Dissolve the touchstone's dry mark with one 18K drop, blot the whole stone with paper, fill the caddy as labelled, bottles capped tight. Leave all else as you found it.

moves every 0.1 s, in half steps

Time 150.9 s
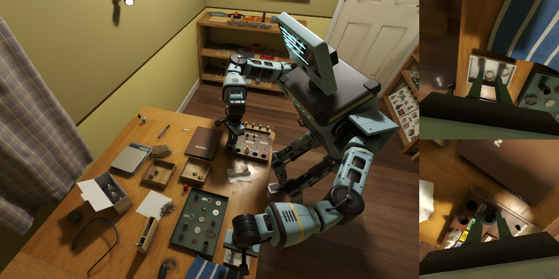C546 R532694438499600500454500589029e538630513 L527704309499600500404499529026e604648325

hold
L499500501
hold
L500500500500500500495
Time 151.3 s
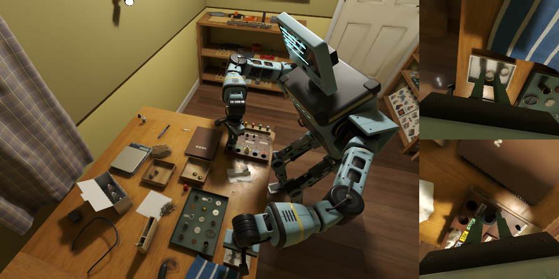C546 R532694438499600500454500589029e538630513 L527704309499600500404499529020e603648326

L500500500
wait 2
R500500500500500500510 L500494500
R500500500500500500507 L500486500
L503468506500502500500
L506452511500504500500
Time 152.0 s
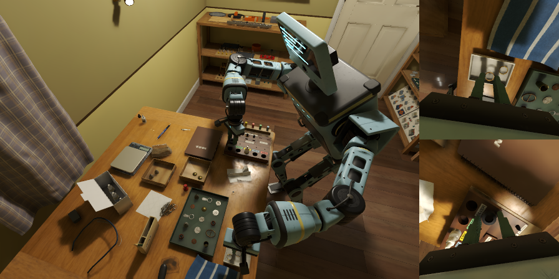C546 R532694437499600500454500589036e538630513 L527701310499600500404499530020e604647325

R500494500 L513438518500510500500
R500486500 L521430531501516499500
R502472504 L534436551501524499500
R506462511500496500500 L544448570500534500500
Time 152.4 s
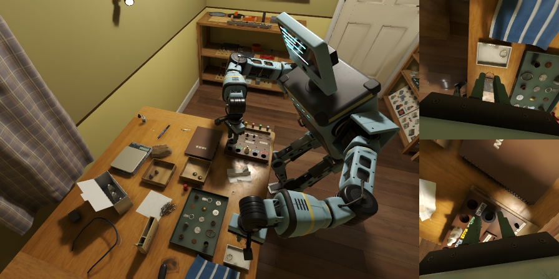C546 R532691438499600500454499589036e538628513 L532687316499600500409499541019e609642322

R516460529500492500500 L557456585500542500500e553482473
R530468550500486500500 L565462594501548499500
R544482572500482500500e508488573 L568466603501550499500
R552494585500478500500e512490586 L566466601501550499500
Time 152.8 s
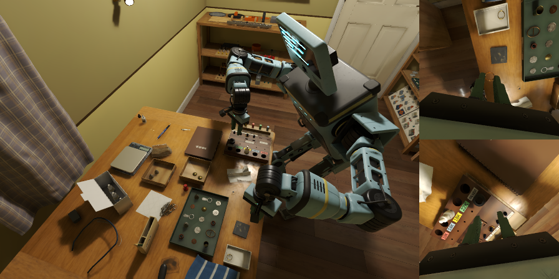C546 R538684448499600500445500584036e540625524 L545678336499600499427499569019e620639317

R556502589500476497500e516496587 L566466601501550499500
R553504583500478497500 L568468600500550497500
R540502563501484499500 L565468597500550497500
R524502539501490499500 L560470590503546497500
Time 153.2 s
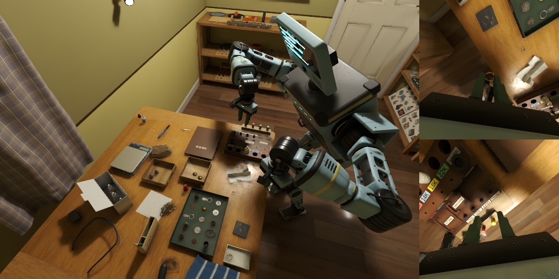C546 R549685465499600499433500574036e543625541 L560671357499600499457500591019e623637316

R510502518 L546478568503534497500
L528486543501522499500
L513492524
L503498508
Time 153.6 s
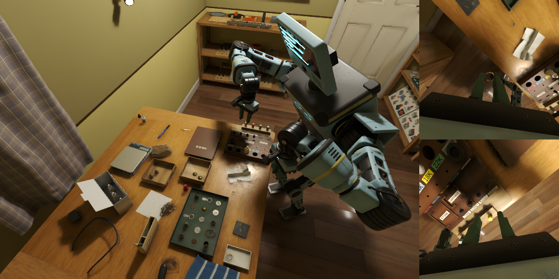C546 R550685467500600499432500573036e544625543 L567667367500600500474500597019e622635317

hold
hold
R506506506500500500488
R512512508
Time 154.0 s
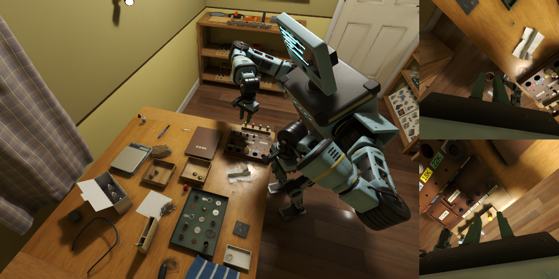C546 R551686468500600500432500573026e544625544 L567668368500600500474500597019e622635317

R516520512
R516526515
R513530512
R506528506
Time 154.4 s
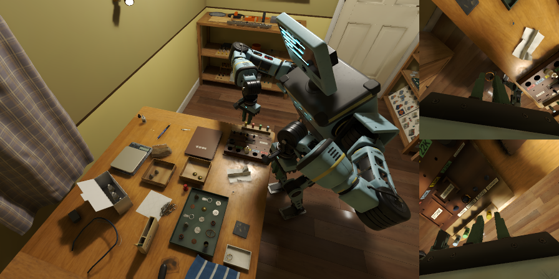C546 R554691470500600500432500573024e544628546 L567667368500600500474500597019e622635317

R501522501
R500516500
R500508500
hold
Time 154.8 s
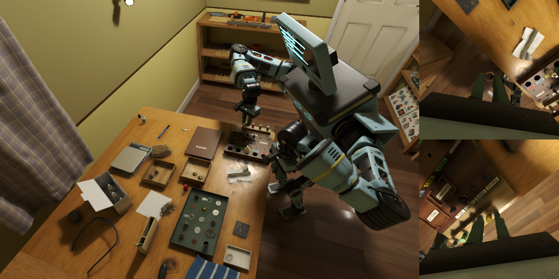C546 R554694470500600499432500573024e544630546 L567668368500600500474500597019e622635317

hold
R500500500500500500484 L498502514500512500500
L491504533500526500500e478494509
R500500500 L483508558500544500500e454488522
L477510580500558500500
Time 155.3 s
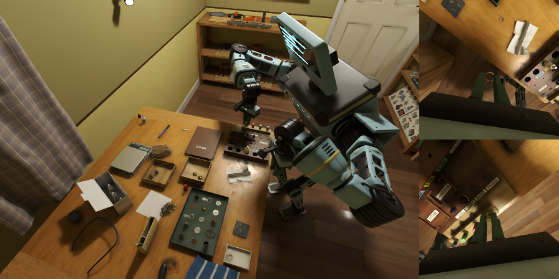C546 R554694470500600500432500573011e544630546 L565668374500600500493500600019e616634319

R500498500 L474514594500568500500
R500494500 L473514598500574500500
R500482500 L474512600500576500500
R500470500 L474512600500574500500
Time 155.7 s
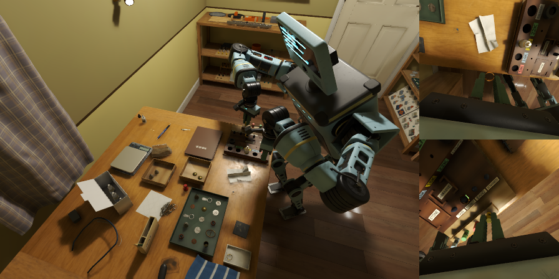C546 R554692470500600500432500573011e544629546 L560671395501600500545500589019e599634330

R497460503 L474514600501572501500e428500570
R493450507500502500500 L474514600500574500500e433500574
R485444522500510500500 L473514598500574500500e437504578
R473440538500520500500e527474542 L473514601500576500500e441508582
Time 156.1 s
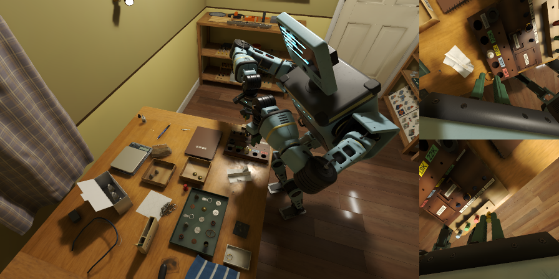C546 R552682472500600499434500575011e546625549 L555674417501600500586500552019e583635347

R455446559500530500500e536482558 L474514600501574501500e448510583
R440454578500540500500e543496571 L473514598501574501500e456508587
R433462588500546500500e543506571 L476518593500568500500e461508585
R436466585501546501500 L477520583500560500500
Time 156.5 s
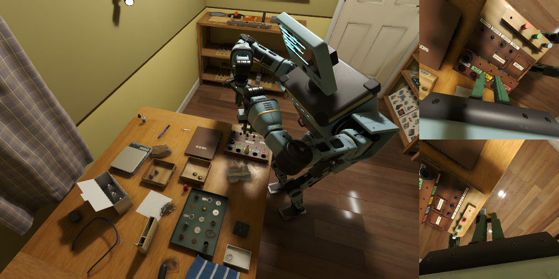C546 R541672488500600499457501590011e555623563 L549678438501600500600499500019e573637366

R452474565501534501500 L485528563500544500500
R469484542501522501500 L488534544501526501500
R484492520501512501500 L490540531501516501500
L492542526500510500500
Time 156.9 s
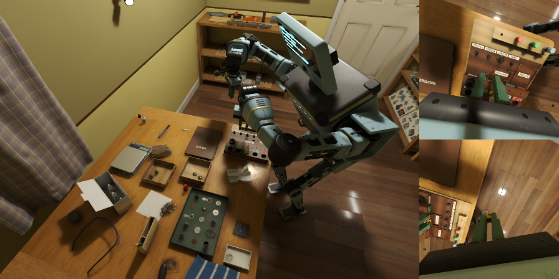C546 R533668498499600500475500597011e559625569 L546685449501600500597499476019e570641376

L495542523500508500500
L494538521500508500500
L495528517
L497518511501502501500
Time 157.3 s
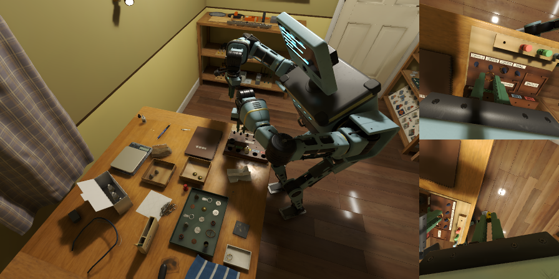C546 R533668498499600500475500597011e559624569 L545692454501600500596499471019e569645380

L499508504501502501500
L500502500
hold
hold
L503506503
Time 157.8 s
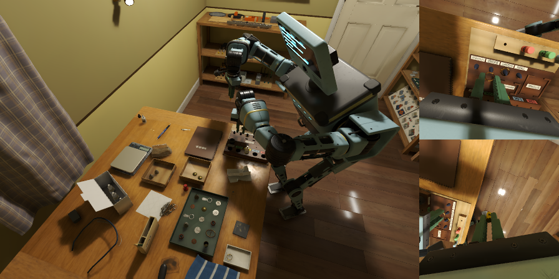C546 R533668498499600500475500597011e559624569 L545694455500600501595500470019e569646380

L506512506
L504518507
L503522506e499504504
L501524501
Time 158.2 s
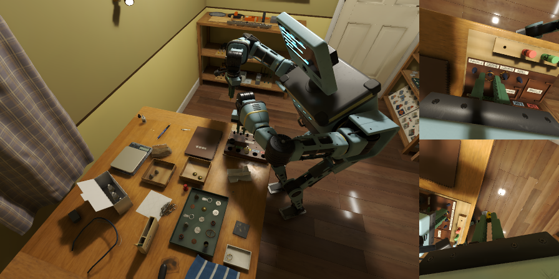C546 R533668498499600500475500597011e559625569 L546697456500600500595500470019e569647381

L501520499
L501516499
L500510500
hold
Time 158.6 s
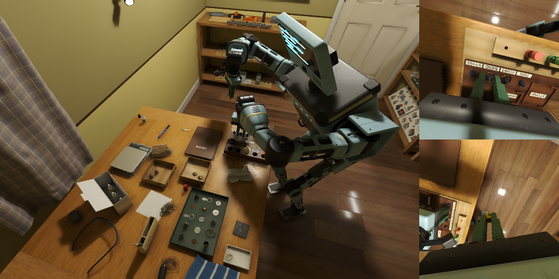C546 R533668498499600500475500597011e559625569 L546701456500600501595500470019e569649381

hold
L500500500499500501510
L500500500499500501504
hold
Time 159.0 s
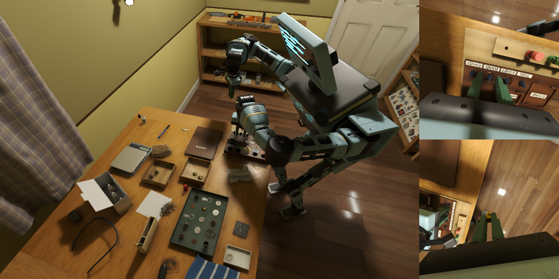C546 R533668498499600500475500597011e559625569 L546701456500600500595500470023e569649381

hold
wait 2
L500498500
L500490500
L500478500
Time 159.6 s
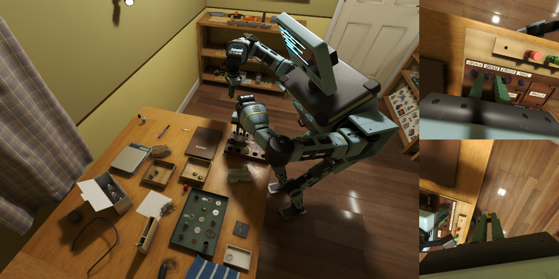C546 R533668498499600500475500597011e559625569 L546700456500600500595500470024e569648381

L500460494500496500500
R500500497 L498446487501492499500
R504500484500496500500 L495432479500488500500
R510502466500492500500 L494428469500486500500
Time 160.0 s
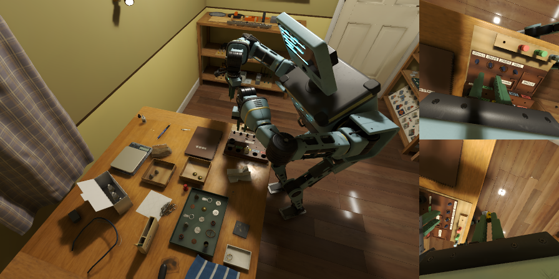C546 R534668496499600500473500596011e559624568 L545687452500600500597500476024e569643379

R521504434500484500500e472480454 L492436451500480500500e510462466
R530508404500478500500e460474429 L488452431500474500500e517472447
R534508389500474500500e454476412 L482474406500470500500e522488427
R536508383499472499500e455480399 L479492386500466500500e530500413
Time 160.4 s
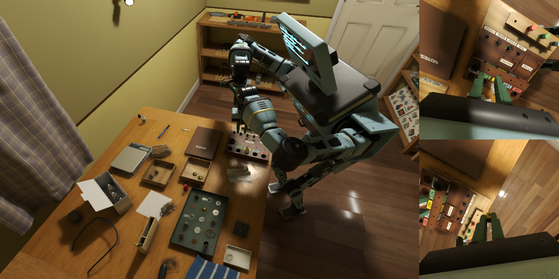C546 R540669475499600500458500591011e550620554 L542678435500600500600500496024e572638368

R536508380499472499500e459482392 L478498378500462500500e536504410
R536510380499472501500e467486386 L480500376500462500500e542504415
R535512384499472501500e474492388 L480500376500464500500e544504418
R534514394499476499500e483498393 L478500378499464499500e545504429
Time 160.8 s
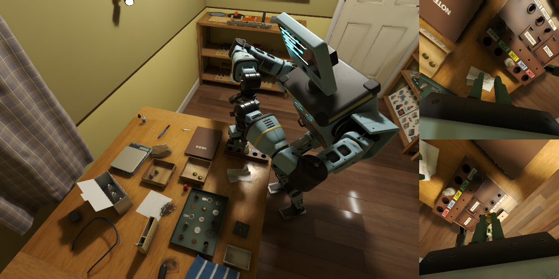C546 R547671453499600500441500581011e543617529 L538678412500600500598500521024e581639349

R527520416499482499500 L477500379499462499500e545506438
R519530436499486501500 L477500376500462500500e545504444
R513538457499492501500 L478500375500462500500e547502448
R510542469 L478500375500462500500e540502458
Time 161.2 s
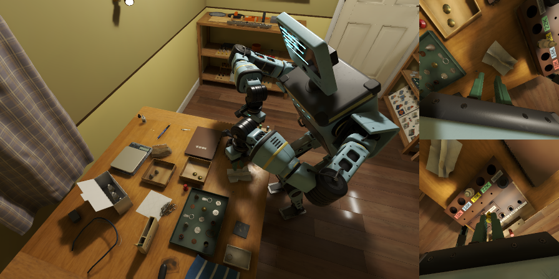C546 R551677438499600499433500574011e541618514 L532678385500600501588500548024e591639336

R506544476499498499500 L478502378500464500500e536502465
R505542477 L477500376499464501500e529500472
R505530483 L477498376497462500500e525498480
R505520489 L477500376497462500500e518498487
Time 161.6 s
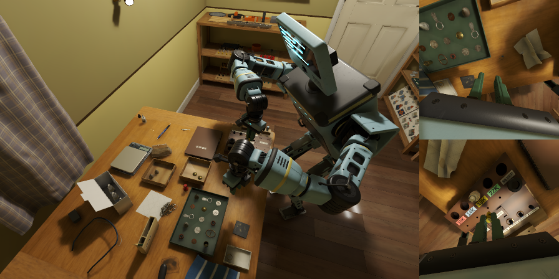C546 R553686433500600499433500574011e540623509 L527678355500600500569500573024e598640330

R501508496 L477500376499462501500e507496493
L477502379500464500500e503496500
R499500501500498500500 L477502379500464500500e492496509
R500498500 L477502387499466501500e481494517
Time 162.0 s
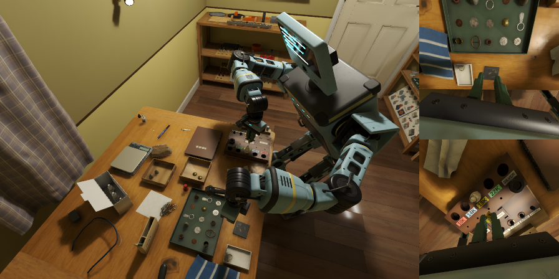C546 R553686433499600499432500573011e540623508 L522678328500600501546499589024e598639330

L483514407499472501500e476500519
L487526430497480500500e478502520
L489536454497488500500
L489542468499492501500
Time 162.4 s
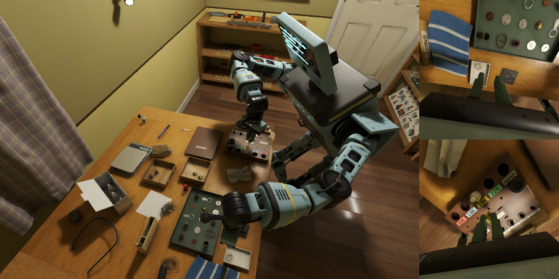C546 R553687433499600499432500573011e540623508 L519685314500600500534500594024e593639334

L492546473499494501500
L494546475
L494544475499496501500
L495542476500494500500
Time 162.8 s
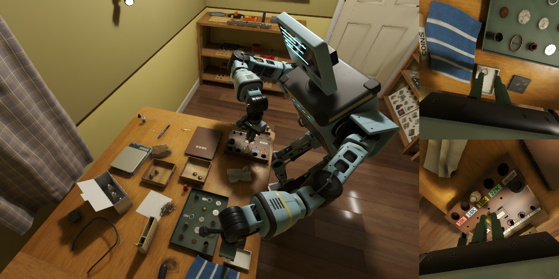C546 R553687433499600499432500573011e540623508 L518694309500600500530500595024e590643337

L495532482
L497520489
L500510494
R500500500
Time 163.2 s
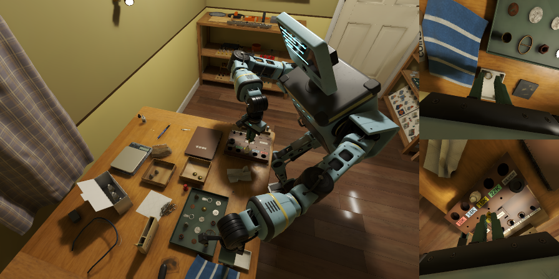C546 R553687433499600499432500573011e540623508 L517698306500600500529500596024e586645341

hold
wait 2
R499502499
R497502497
R496504496
